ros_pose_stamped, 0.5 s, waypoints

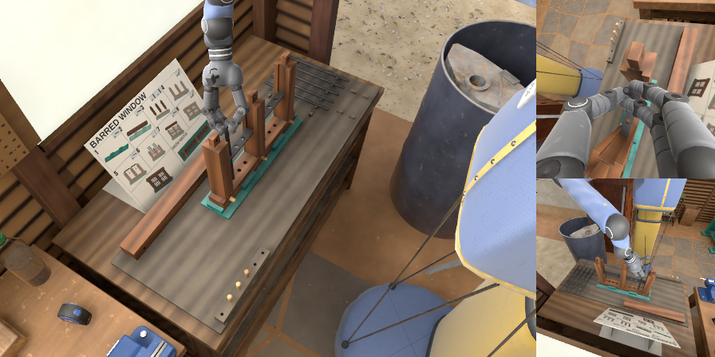R 763 -69 323, -28 47 -84, 96 12 -25, 0, tips 0 -12 176, 15 15 178, -15 1 174. Base. Camera 345 605 1239, 22 -51 -83, -91 -41 0
pose: {position: {x: 0.7630, y: -0.0693, z: 0.3232}, orientation: {x: -0.657, y: -0.698, z: -0.078, w: 0.275}}
gripper: {position: 0.0000}
thumb: {thumb_x: 0.0000, thumb_y: -0.0121, thumb_z: 0.1763}
index: {index_x: 0.0152, index_y: 0.0147, index_z: 0.1785}
middle: {middle_x: -0.0152, middle_y: 0.0011, middle_z: 0.1741}
base: {forward: 0.0000, left: 0.0000, turn_left: 0.000}

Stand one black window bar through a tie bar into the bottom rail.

pose: {position: {x: 0.7629, y: -0.0701, z: 0.3233}, orientation: {x: -0.658, y: -0.697, z: -0.078, w: 0.274}}
gripper: {position: 0.0138}
thumb: {thumb_x: 0.0000, thumb_y: -0.0194, thumb_z: 0.1763}
index: {index_x: 0.0152, index_y: 0.0183, index_z: 0.1784}
middle: {middle_x: -0.0152, middle_y: 0.0155, middle_z: 0.1772}
base: {forward: 0.0001, left: 0.0000, turn_left: 0.001}
